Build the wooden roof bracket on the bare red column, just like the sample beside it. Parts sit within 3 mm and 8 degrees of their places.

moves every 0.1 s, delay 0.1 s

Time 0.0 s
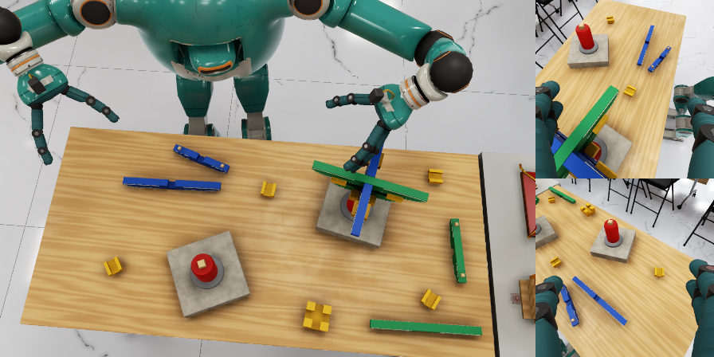C568 R403712356548562439421500438126t500425646i512574647m488574647e324727412 L534719362425563479476504597126t500575645i512426647m488426647e592735424

hold
B500501500
B501504499
B501508498
B502511497
B503515497
B503519496
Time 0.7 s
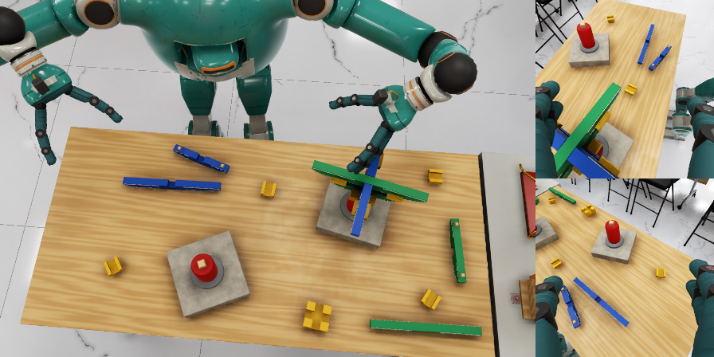C568 R405712356548562438421500439126t500425646i512574647m488574647e326727412 L536719361425563480477504597126t500575645i512426647m488426647e595735423

B503522495
B504524495
B505527494
B505530493
B505532493
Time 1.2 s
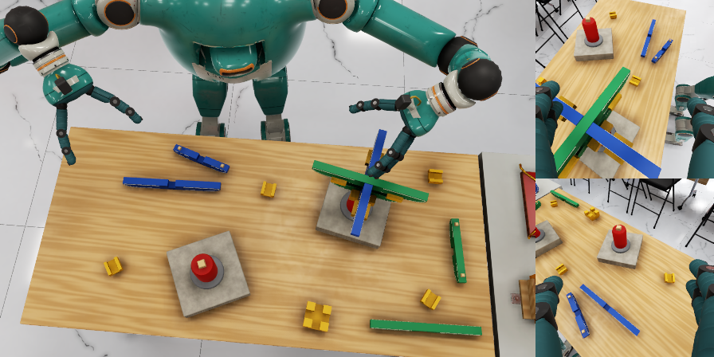C568 R416712356547562437420500440126t500425646i512574647m488574647e338727413 L547718359425563481478504598126t500575645i512426647m488426647e607735420

B506534493
B506536492
B506537491
B506537491
B507538492
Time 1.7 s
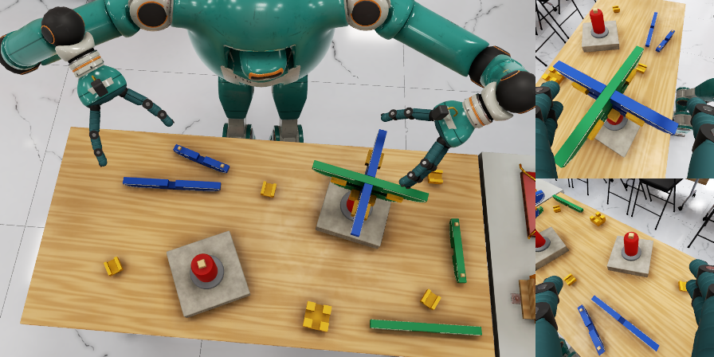C568 R432712355545562436418500443126t500425646i512574647m488574647e356727415 L563719354425563483481504598126t500575645i512426647m488426647e625735413

B507538492
B506538492
B506537492
B506536492
B506534492
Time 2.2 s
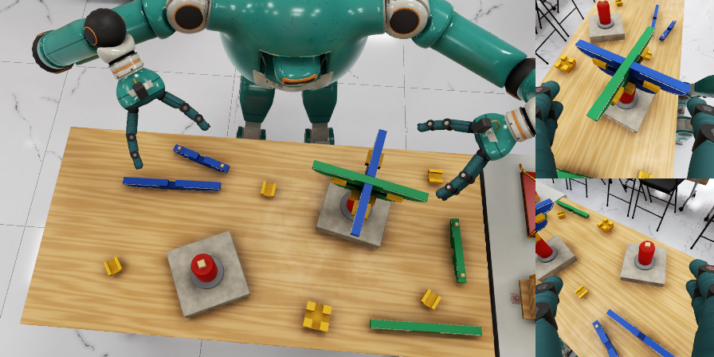C568 R450712353543562435416500445126t500425646i512574647m488574647e376727415 L581719348424563486485504599126t500575645i512426647m488426647e644735405

B506532492
B505530493
B504529494
B504526494
B504523495
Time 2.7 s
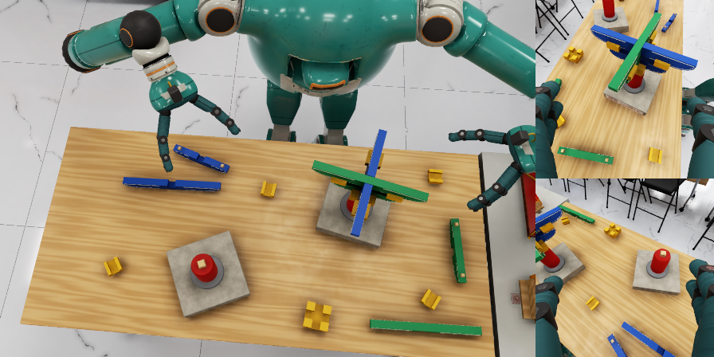C568 R465712352541562433415500447126t500425646i512574647m488574647e392727416 L595719343424563488487504599126t500575645i512426647m488426647e660735398

B504519496
B503516496
B502512497
B501509498
B501505499
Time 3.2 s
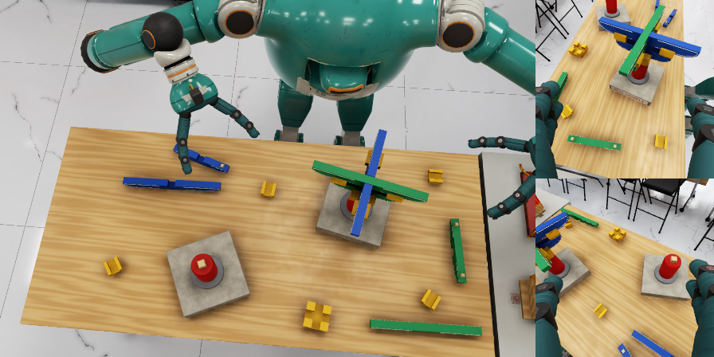C568 R473712350540562433414500449126t500425646i512574647m488574647e401727416 L604719339423563489489504599126t500575645i512426647m488426647e669735394

hold
hold
hold
hold
hold
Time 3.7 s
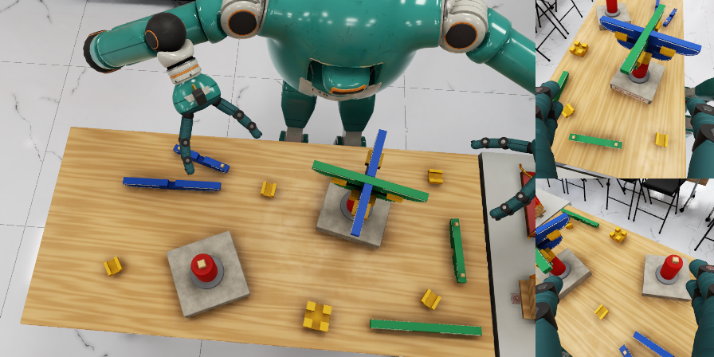C568 R474712350540562433414500449126t500425646i512574647m488574647e403727416 L604719339423563489489504599126t500575645i512426647m488426647e670735393

hold
hold
R506507491501497501500t500506500i500494500m500494500
R513515480502494502500t500512500i500488500m500488500
R519521471504491502500t500511500i500489500m500489500
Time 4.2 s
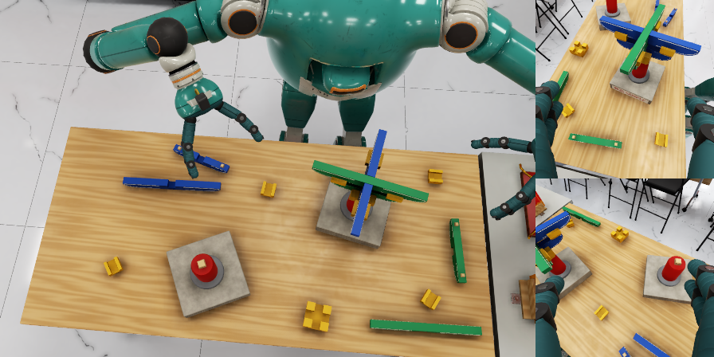C568 R476714348541563435416500446124t500429646i512570647m488570647e403726415 L604718339423563489489504599126t500575645i512426647m488426647e671735393

R523525466504489503500t500509499i500490499m500490499
R525527464504489504500t500507500i500489500m500489500e511500465
R525527463504488503500t500506500i500489500m500489500e518509459
R526527463504488503500t500506500i500488500m500488500e522514458
R526527463503488504500t500507500i500496500m500496500
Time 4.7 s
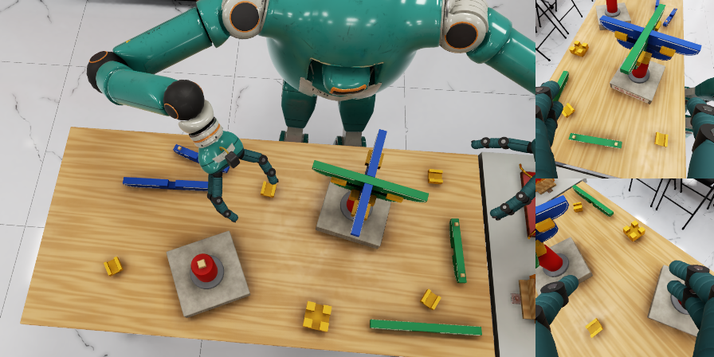C568 R489728329550571450429500430092t500443646i512552647m488552647e408724400 L604718339423563489489504599126t500575645i512426647m488426647e671735393

R526528464503488505500t500507500i500496500m500496500
R526527464503489505500t500508500i500497500m500497500
R526527464503489504500t500504500i500493500m500493500
R525527464503488504500t500499500i500498500m500498500
R525527464502488505500t500500499
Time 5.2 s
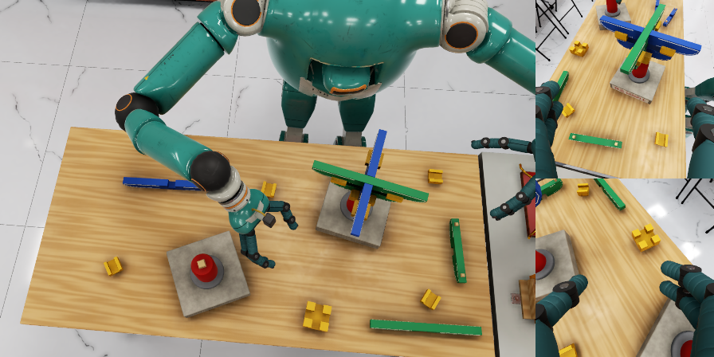C568 R504743310553578467447501415075t500452646i512544647m488544647e424731378 L604719339423563489489504599126t500575645i512426647m488426647e671735393

R525526464502489505500t500512499i500492499m500492499
R526527464502489505500t500503500i500501500m500501500
R525527465501489505500
R525527464501489505500
R524526465501490505500
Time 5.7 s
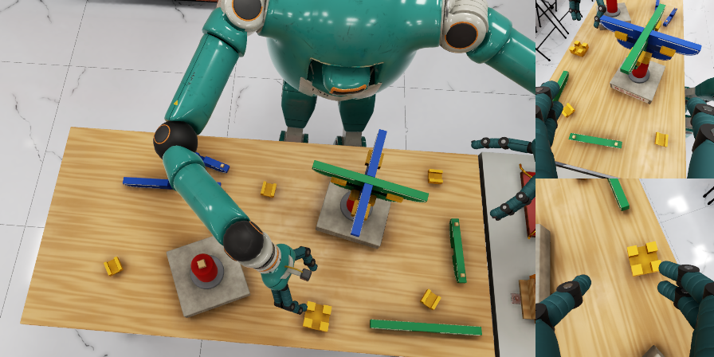C568 R518758290552584483467500406071t500455646i512543647m488543647e447731362 L604719339423563489489504599126t500575645i512426647m488426647e671735393

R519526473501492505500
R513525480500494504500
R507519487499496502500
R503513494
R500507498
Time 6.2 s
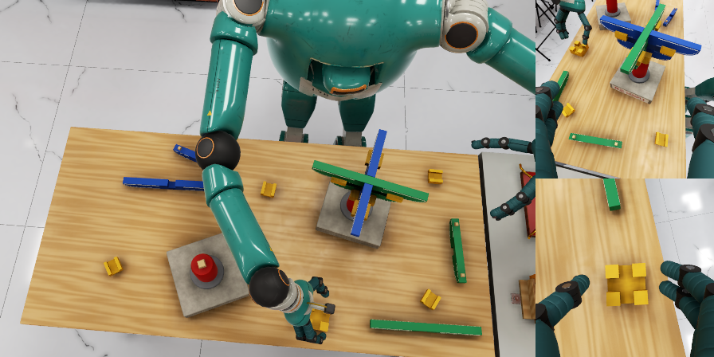C568 R527771279548587490480500402073t500454646i512544647m488544647e470727354 L605719339423563489489504599126t500575645i512426647m488426647e671735393

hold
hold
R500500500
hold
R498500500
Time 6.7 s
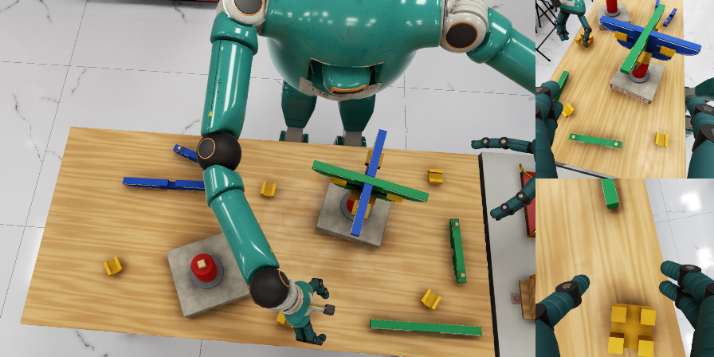C568 R527772279548587490480500402073t500454646i512544647m488544647e471727354 L605719339423563489489504599126t500575645i512426647m488426647e671735393

R489501501500503500500
R479502502500507500500
R472503503500509499500
R472505503500509499500
R482514502
